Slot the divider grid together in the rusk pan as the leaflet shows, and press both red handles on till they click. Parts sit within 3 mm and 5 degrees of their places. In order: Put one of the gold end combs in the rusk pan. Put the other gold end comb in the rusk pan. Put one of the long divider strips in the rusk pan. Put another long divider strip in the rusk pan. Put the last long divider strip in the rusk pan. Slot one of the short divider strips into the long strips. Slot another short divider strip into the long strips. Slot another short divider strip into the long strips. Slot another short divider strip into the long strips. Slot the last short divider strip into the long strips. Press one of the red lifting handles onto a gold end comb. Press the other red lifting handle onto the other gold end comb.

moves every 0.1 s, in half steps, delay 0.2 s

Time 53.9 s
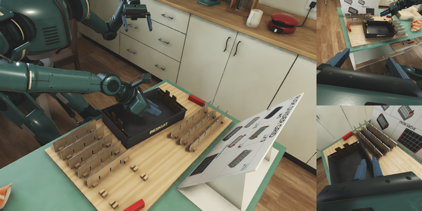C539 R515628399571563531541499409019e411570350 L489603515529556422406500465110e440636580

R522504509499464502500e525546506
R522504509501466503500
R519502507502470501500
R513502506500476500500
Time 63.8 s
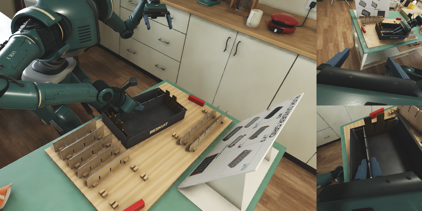C539 R499646425558564551566500425016e411586353 L515603530531556423407500462110e463636593

R526424495500498500500
R553430491500496500500
R578456485500494500500
R595480479500494500500e579476509
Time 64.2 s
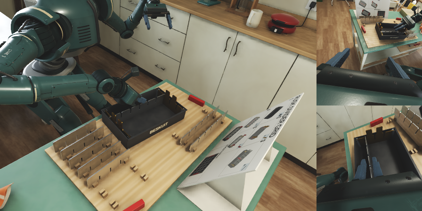C539 R501634424558564551566500425019e409584353 L515603530531556423407500462110e463636593

R604494477501494498500e585482515
R602502476501494498500
R602504476500494500500
R602506476500494500500
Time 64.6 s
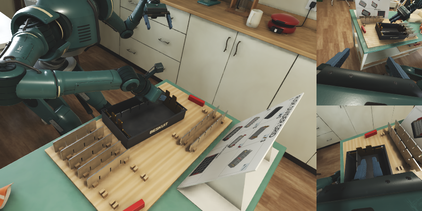C539 R521628420555564554569500428019e425579355 L515603530531556423407500462110e463636593

R602510476500494500500
R599516477500494500500
R591526479501494498500
R575536481
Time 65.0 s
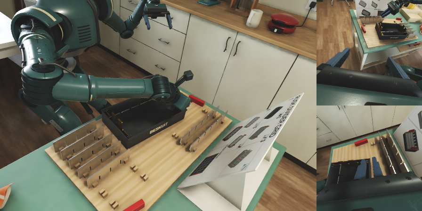C539 R544629415552564557573501432019e444583362 L515603530531556423407500462110e463636593

R551544487498498499500
R526540493
R510526495
hold
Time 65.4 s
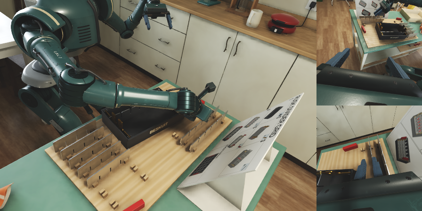C539 R560635412550563559576501435019e458590371 L515603530531556423407500462110e463636593

hold
hold
hold
hold
R499500497
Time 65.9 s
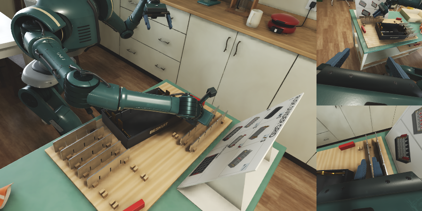C539 R561639412550563559576500435019e460592372 L515603530531556423407500462110e463636593

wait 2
R500502500
R499518502
R499534502500500500497
R499538502
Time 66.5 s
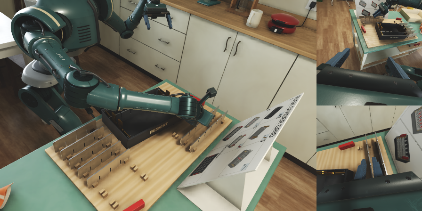C539 R561639411550563559576500435019e459592372 L515603530531556423407500462110e463636593

R500530500
R500518500
hold
hold
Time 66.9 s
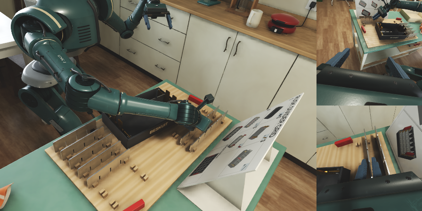C539 R561646411550563559576501435016e460596373 L515603530531556423407500462110e463636593

R499500502500500500484
hold
hold
hold
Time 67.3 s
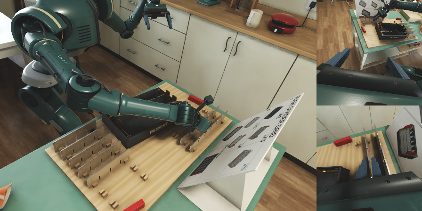C539 R561647411550563559576500435015e460596373 L515603530531556423407500462110e463636593

R500496500e504490500
R500472500
R500440500
R500414500
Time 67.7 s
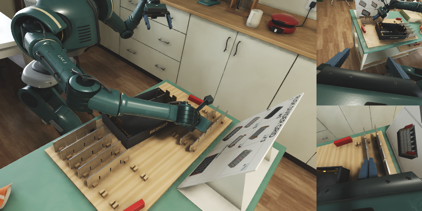C539 R561646411550563559576501435003e460595373 L515603530531556423407500462110e463636593

R498400499
R483400501
R462410505500502500500
R434436508500506500500
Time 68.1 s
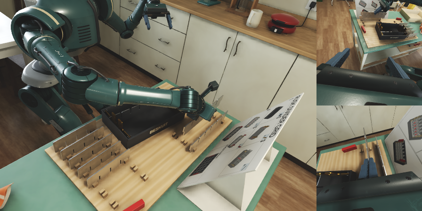C539 R561630411550563559576500435003e459587371 L515603530531556423407500462110e463636593

R409464510499506502500e416464453
R397486511499506502500
R394496512501506503500
R394500512501506503500
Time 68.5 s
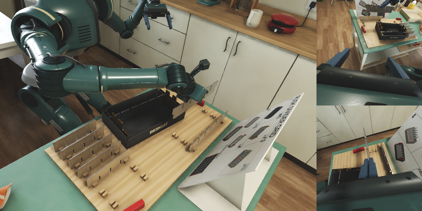C539 R547615413552564556573500432003e445577363 L515603530531556423407500462110e463636593

R395502510499506502500
R397508511498508503500
R399518510498508503500
R419540509
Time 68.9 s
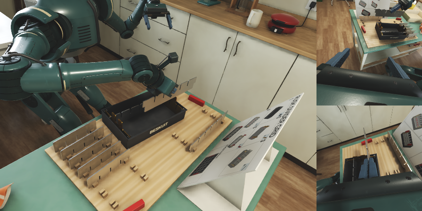C539 R524615415555565553569500428003e425577355 L515603530531556423407500462110e463636593

R445560506499502502500
R473564502
R490550501
R498528499
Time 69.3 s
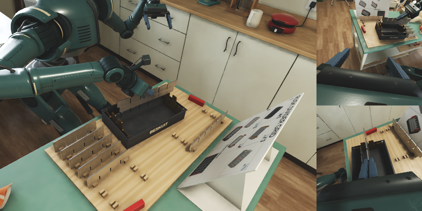C539 R507621417556566550566500425003e409583353 L515603530531556423407500462110e463636593

R500510500
hold
hold
hold
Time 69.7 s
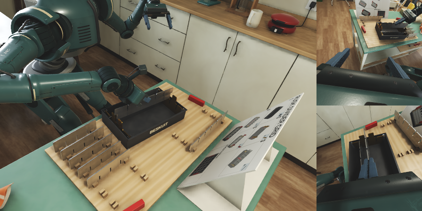C539 R505630417556566550566500425003e409584353 L515603530531556423407500462110e463636593

R501502498
R504508498500502500500
R503512499
R500510500
R498510499
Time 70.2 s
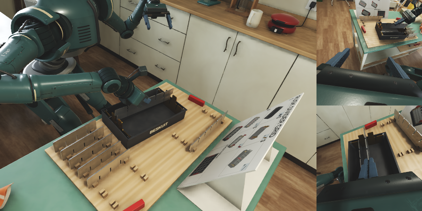C539 R505631417556566549565501424003e409584353 L515603530531556423407500462110e463636593

R500512500
R500512500e503494502
R500512500
R500510500
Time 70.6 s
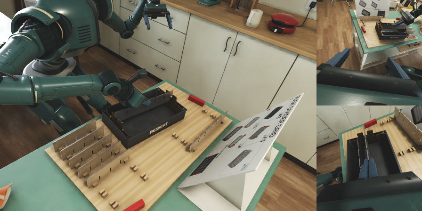C539 R505634417556566549565501424003e410584353 L515603530531556423407500462110e463636593

R500510500
R500510500
R498512499
R498512499
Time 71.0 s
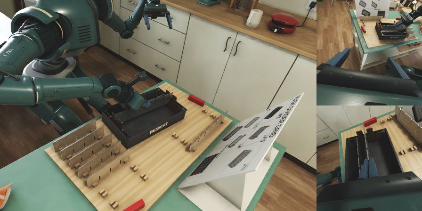C539 R505636417557566549565501424003e410584353 L515603530531556423407500462110e463636593

R500510500
R502508501
R505508503
R506508506501500498500
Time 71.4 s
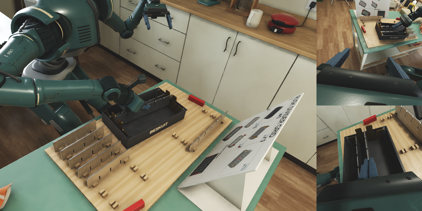C539 R505638417557566549565501424003e411584353 L515603530531556423407500462110e463636593

R503508502
R500508500502500497500
R500510500
R498510499502500497500
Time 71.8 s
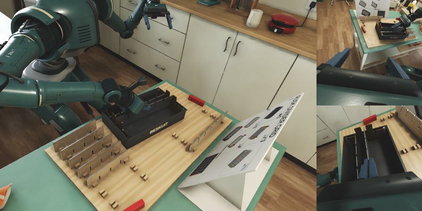C539 R506640417557565550566500424003e412584353 L515603530531556423407500462110e463636593

R498510499
R499510497501500498500
R499510497
R498512499
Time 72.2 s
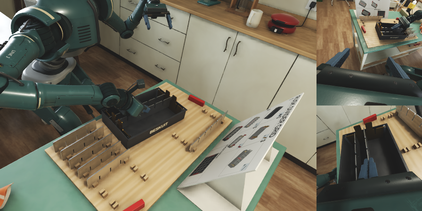C539 R506643417558563551566500424003e411585353 L515603530531556423407500462110e463636593

R500512500
R500510500
R500506500
hold
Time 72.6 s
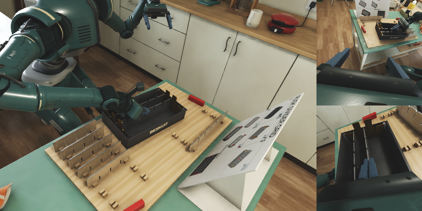C539 R506645417559563551566500424003e412586353 L515603530531556423407500462110e463636593

hold
hold
R498502499502500501513
hold
R500502500
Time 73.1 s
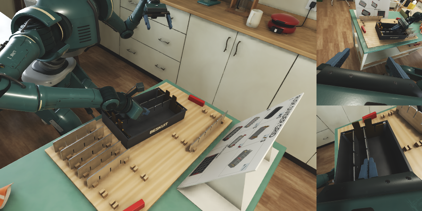C539 R506645417559563551566500425003e412586353 L515603530531556423407500462110e463636593

hold
hold
R500476500
R500442500500500500503
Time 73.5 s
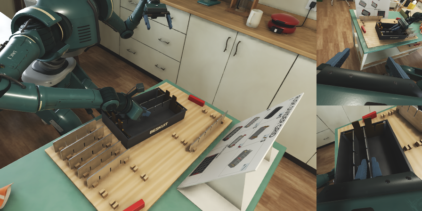C539 R505646417558563551566501424016e412586353 L515603530531556423407500462110e463636593

R519422496
R546424491500498500500
R572446486500494500500
R590472483500492500500e582478511
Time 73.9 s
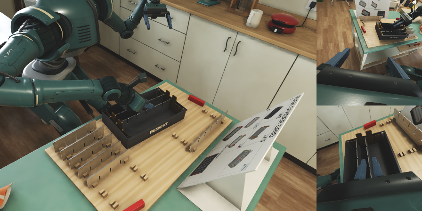C539 R508633416558563551566501425019e410585353 L515603530531556423407500462110e463636593

R602490481501494498500e593484518
R605500478501494498500
R604504477500494500500
R604506477500494500500
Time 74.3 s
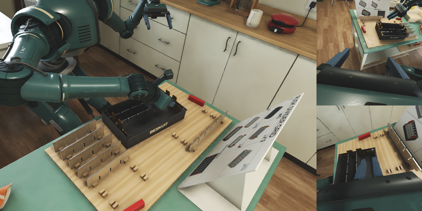C539 R529628413555563555570501428019e426580355 L515603530531556423407500462110e463636593

R604508477499494497500
R602512476499494497500
R595520479498496499500
R584530482500496500500
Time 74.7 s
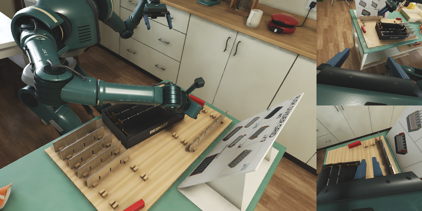C539 R552629408552562558574501432019e446584363 L515603530531556423407500462110e463636593

R562538487
R536544492498500499500
R516534493498500499500
R505516496
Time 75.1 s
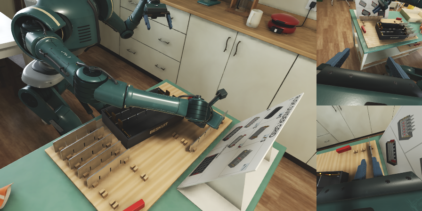C539 R568635405551562560576502435019e464591377 L515603530531556423407500462110e463636593

hold
hold
R501518498
R503536499497500501497
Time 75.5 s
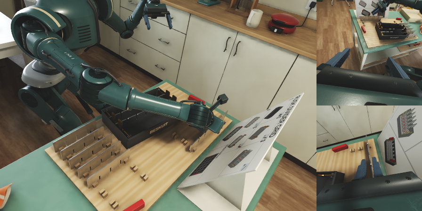C539 R569638405551562560576501435019e467594380 L515603530531556423407500462110e463636593

R502540501
R501530498
R500516500
R500506500
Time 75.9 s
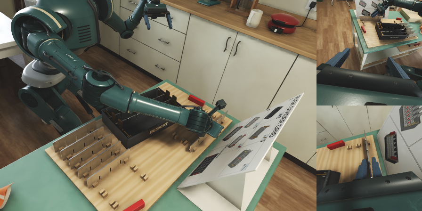C539 R569645404550563559576500435016e468597382 L515603530531556423407500462110e463636593

hold
R500500500500500500484
hold
hold
hold
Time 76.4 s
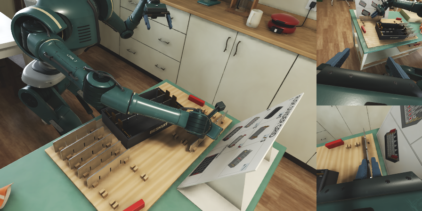C539 R569646404550563559576500435010e469598383 L515603530531556423407500462110e463636593

R500496500
R500472500
R500440500
R500412500e489450484
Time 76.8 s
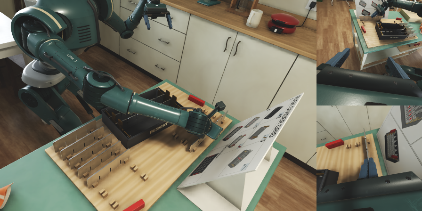C539 R569646405550563559576500435003e468598383 L515603530531556423407500462110e463636593

R497400501e487438483
R480400502500502500500e471440468
R460410503
R433438505500504500500
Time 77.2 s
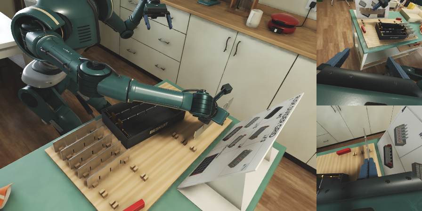C539 R569627405551563559576500435003e467588379 L515603530531556423407500462110e463636593

R412466509499506502500
R398486509499506502500
R392496511499506502500
R392500511499506502500
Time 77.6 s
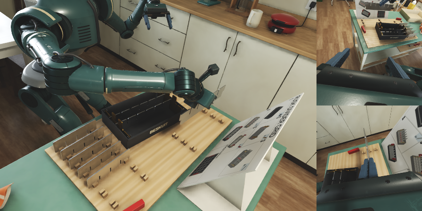C539 R553615406553564556572500431003e452578367 L515603530531556423407500462110e463636593

R395502510501506503500e405496467
R395508510501506503500e405502474
R395516510499506502500
R416536507499506502500
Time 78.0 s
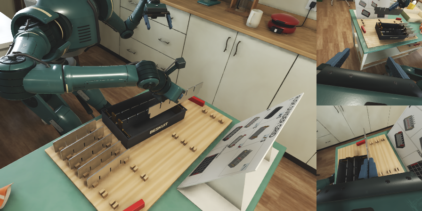C539 R529615408556564552569500427003e429577356 L515603530531556423407500462110e463636593

R441558504499504502500
R468564502
R488554500499500502500
R498532499
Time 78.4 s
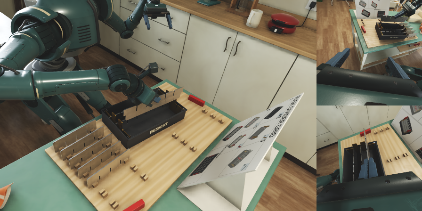C539 R513624409557565550566500424003e412581353 L515603530531556423407500462110e463636593

hold
R500500500
hold
hold
hold
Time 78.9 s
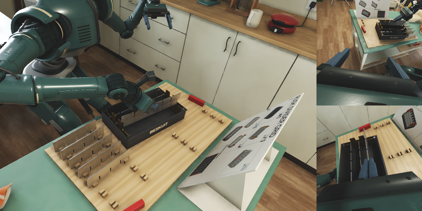C539 R512630409557566550566500424003e412583353 L515603530531556423407500462110e463636593

R500502500
R500506500
R500510500
R500510500
R500510500
R500510500
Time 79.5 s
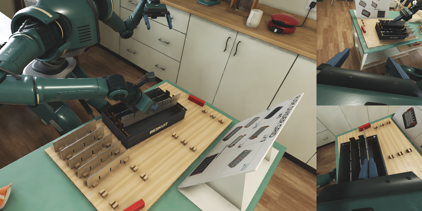C539 R512631409557566550566500425003e412583353 L515603530531556423407500462110e463636593

R500510500
R500512500
R500512500
R500510500
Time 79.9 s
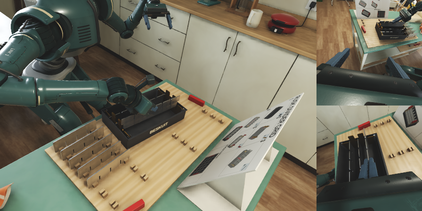C539 R512633409557566550566500425003e413583353 L515603530531556423407500462110e463636593

R500510500
R500512500
R501512498
R499510497
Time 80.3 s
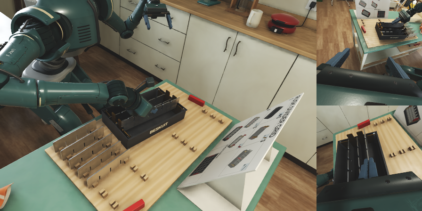C539 R512636409557566550566500425003e413584353 L515603530531556423407500462110e463636593

R500510500
R502508504
R506506506
R504508505501500498500
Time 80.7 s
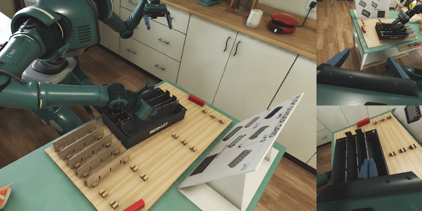C539 R512638409557566550566500424003e414584353 L515603530531556423407500462110e463636593

R500510500502500497500
R500510500502500497500
R500510500
R498510499501500498500
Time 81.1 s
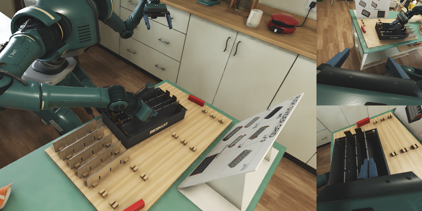C539 R513640410558564550566500425003e414585353 L515603530531556423407500462110e463636593

R498510499503500499500
R499510497
R499510497501500498500
R498510499
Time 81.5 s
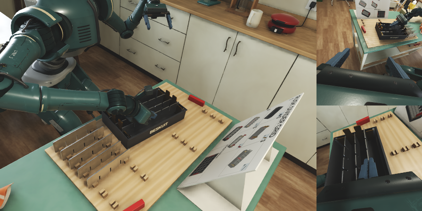C539 R512643410558563551566500424003e414586353 L515603530531556423407500462110e463636593

R500510500
R500510500
hold
hold
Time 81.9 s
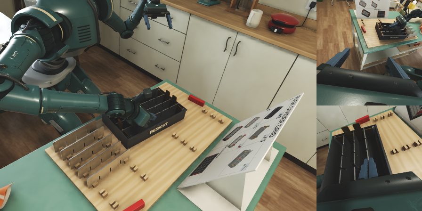C539 R512645409559562551566500424003e414586353 L515603530531556423407500462110e463636593

R500504500500500500513
hold
R500502500
hold
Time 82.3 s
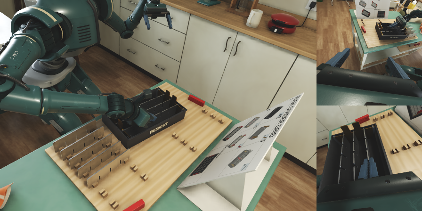C539 R512646409559563551566500424009e415586353 L515603530531556423407500462110e463636593

R499492502
R500468500
R497440498500500500508
R483426494500498500500
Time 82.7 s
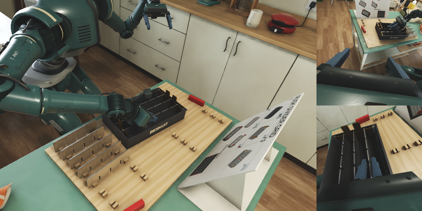C539 R512645409559562551566500425016e414586353 L515603530531556423407500462110e463636593

R462428488500496500500
R437452480503492499500
R418476473503490499500
R409490469500490500500e400528520
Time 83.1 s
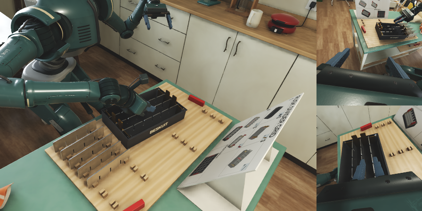C539 R506629407558562552567500426024e406585353 L515603531531556423407500462110e463636593

R407498468500488500500e401534526
R409504469502488501500e407536532
R410504470502488501500e416534537
R415504473500490500500e425532541
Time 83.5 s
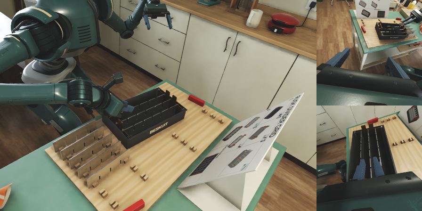C539 R489627401555562556572500430024e385591357 L515603530531556423407500462110e463636593

R426504475500492500500
R442504480502492501500
R459504486502494501500
R478502493
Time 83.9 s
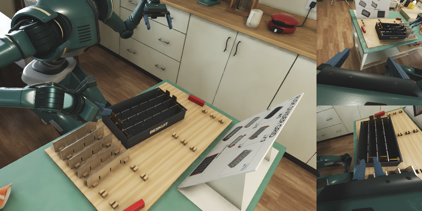C539 R470628394550561561577500436024e368598365 L515603530531556423407500462110e463636593

hold
hold
R501502498
B495497498
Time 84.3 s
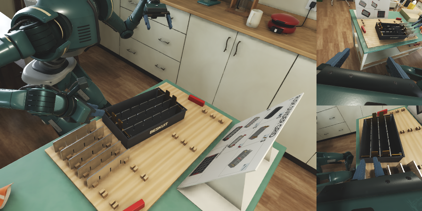C539 R466628393549561562578501437024e364599368 L515603530531556423407500462110e463636593

B485493493
B475488488
B474488488
B483492492
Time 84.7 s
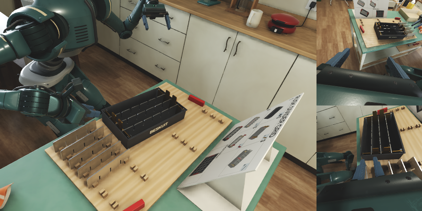C539 R460628391550561561577501436024e360599368 L511603528530556423407500464110e461636592

hold
hold
hold
hold
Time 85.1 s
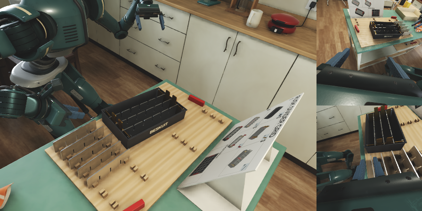C539 R451628388551561560576501435024e348599367 L505603524529556422406500465110e455636589

hold
R500504500
R500522500
R500544500
